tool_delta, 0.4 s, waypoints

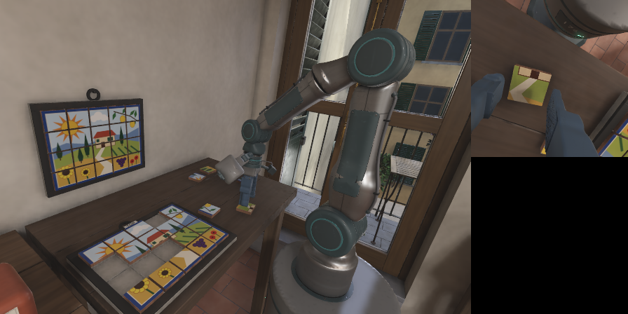R 74 427 718, -5 99 -11, -37 -12 -92, 60. Base. Camera 1332, 4 35 94, 99 -10 0

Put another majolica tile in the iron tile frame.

R501496526501500499500 B500500500
